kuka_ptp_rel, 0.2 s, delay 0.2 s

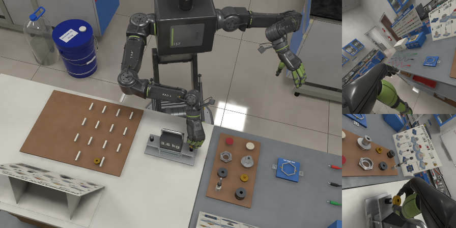R joints 82 17 -81 85 44 -81 44, 595 -39 120, 8 -27 -96, 95 31 0, 12, tips 15 27 124, 15 64 126, 6 45 62, -10 43 56, -22 42 51. L joints 12 84 16 134 55 -96 63, 400 421 270, 22 13 -97, -83 -49 -26, 96, tips 15 12 123, 21 -106 124, 4 -106 125, -13 -107 122, -28 -104 102. Torso joints 422. Base. Camera 1348 -259 1510, -55 9 -83, 13 99 2

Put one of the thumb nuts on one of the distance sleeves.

R: PTP_REL {A1 -0.34, A2 -0.05, A3 -0.14, A4 -0.13, A5 -0.32, A6 0.29, A7 0.11}
R: GRIP(0.3)
